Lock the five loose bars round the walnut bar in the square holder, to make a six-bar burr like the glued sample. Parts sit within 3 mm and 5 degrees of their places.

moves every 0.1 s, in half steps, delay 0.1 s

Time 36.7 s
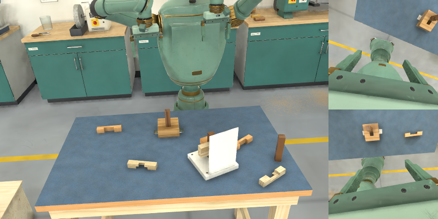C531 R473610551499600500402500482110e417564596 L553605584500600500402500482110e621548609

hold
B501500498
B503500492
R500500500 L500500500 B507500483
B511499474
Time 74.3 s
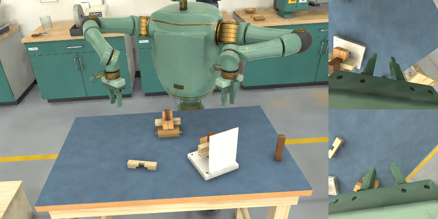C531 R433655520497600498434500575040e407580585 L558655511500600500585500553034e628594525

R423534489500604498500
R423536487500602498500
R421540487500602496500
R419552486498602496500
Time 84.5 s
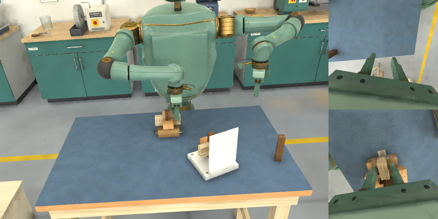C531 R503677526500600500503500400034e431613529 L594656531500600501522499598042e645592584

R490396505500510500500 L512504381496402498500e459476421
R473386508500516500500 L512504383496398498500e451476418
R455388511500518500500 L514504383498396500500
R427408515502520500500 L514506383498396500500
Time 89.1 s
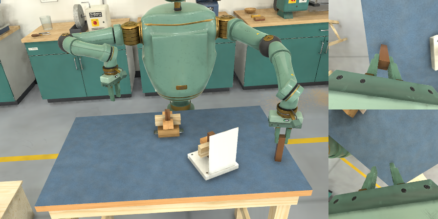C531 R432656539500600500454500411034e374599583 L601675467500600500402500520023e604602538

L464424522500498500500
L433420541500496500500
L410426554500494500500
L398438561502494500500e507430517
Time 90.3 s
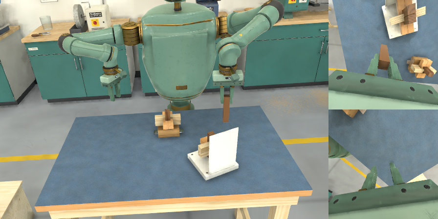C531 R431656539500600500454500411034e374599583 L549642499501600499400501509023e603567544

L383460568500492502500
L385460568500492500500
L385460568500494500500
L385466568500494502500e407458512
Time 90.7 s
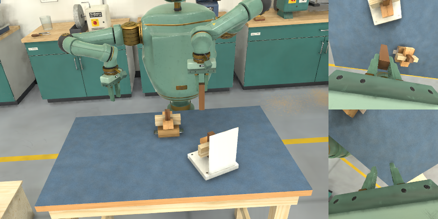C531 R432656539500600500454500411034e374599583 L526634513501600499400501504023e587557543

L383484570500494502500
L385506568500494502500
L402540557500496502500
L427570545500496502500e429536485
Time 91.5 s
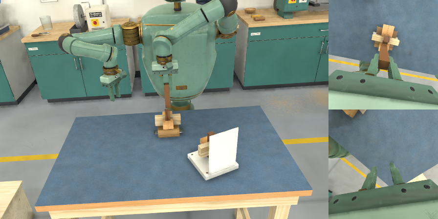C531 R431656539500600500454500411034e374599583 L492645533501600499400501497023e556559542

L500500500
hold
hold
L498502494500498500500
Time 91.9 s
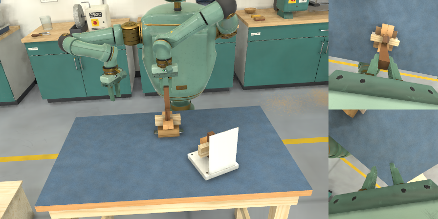C531 R431656539500600500454500411034e374599583 L492647533500600499400500497023e556560541

L497506490
L497512490
L499518492
L500518496
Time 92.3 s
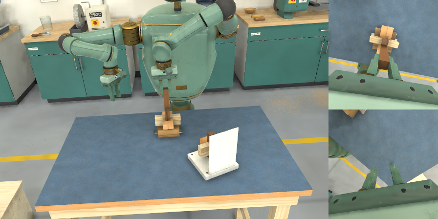C531 R431656539500600500454500411034e374599583 L491649531501600499400501496023e555561541

L500516498500500500500
L500514498
L500514498
L502516498
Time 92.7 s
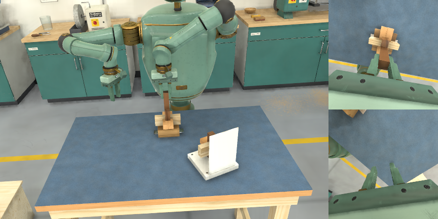C531 R431656539500600500454500411034e374599583 L491653530501600499400501496023e554564540

L502518500
L502514502
hold
hold
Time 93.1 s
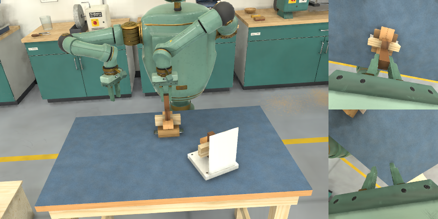C531 R431656539500600500454500411034e374599583 L491656530501600499400501496023e554566539

L500498500
L500500500
L500510502
L500524502
L500530502
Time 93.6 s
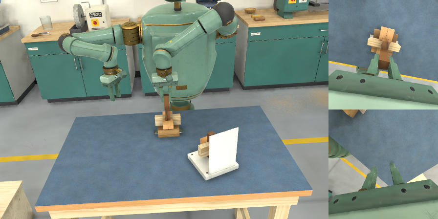C531 R431656539500600500454500411034e374599583 L491657530501600499400501496023e553566539

L502532502e499530488
L502534502e505538484
L502534500e501538486
L500534500
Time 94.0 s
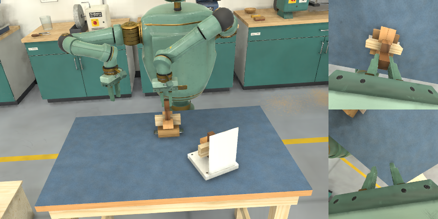C531 R431656539500600500454500411034e374599583 L491664530501600499400500496023e553572536

L500534502
L500530502
L500524502
L502514502
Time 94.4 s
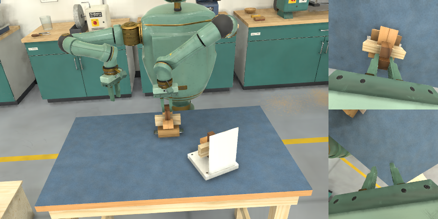C531 R431656539500600500454500411034e374599583 L491671530501600499400501496023e552577535

hold
hold
L500500504502500500513
hold
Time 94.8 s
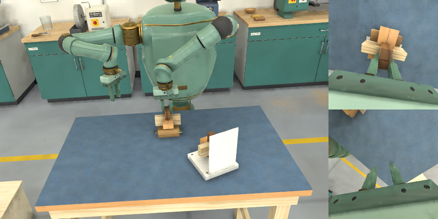C531 R431656539500600500454500411034e374599583 L491673530500600499400500496023e552578535

L500500502
hold
L502496500
L502478500
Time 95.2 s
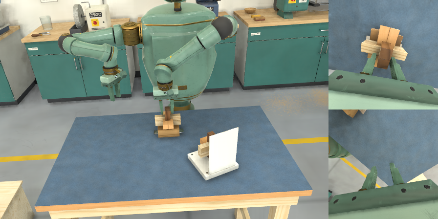C531 R431656539500600500454500411034e374599583 L491673530500600500400500496036e552579534

L502454500
L506426502
L516408505500500500540
L541408509500500500540
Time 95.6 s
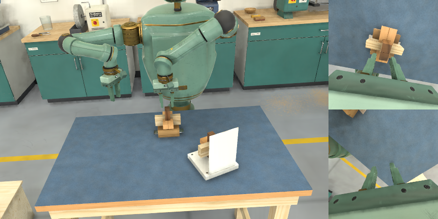C531 R431656539500600500454500411034e374599583 L492662531500600500400500496036e554573536

L561418514500500498540
L563440514500500498512
L553462512
L532482508
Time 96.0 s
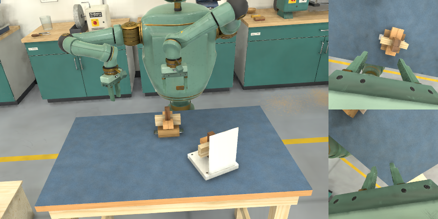C531 R432656539500600500454500411034e374599583 L503647533500600499400500496080e566561539

hold
hold
hold
hold
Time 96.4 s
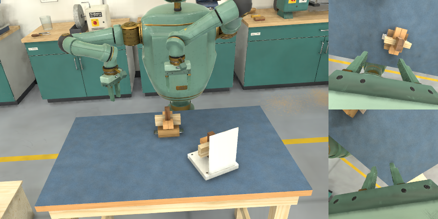C531 R431656539500600500454500411034e374599583 L506645534501600499400501496080e570559540

hold
hold
hold
hold
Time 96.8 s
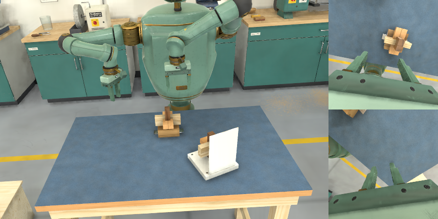C531 R431656539500600500454500411034e374599583 L506645534501600499400501496080e570559540

hold
hold
hold
hold
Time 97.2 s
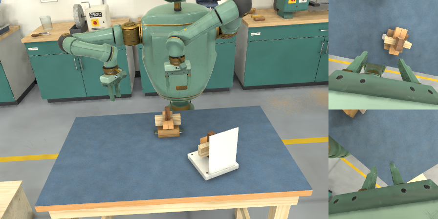C531 R431656539500600500454500411034e374599583 L506645534501600499400501496080e570559540

done
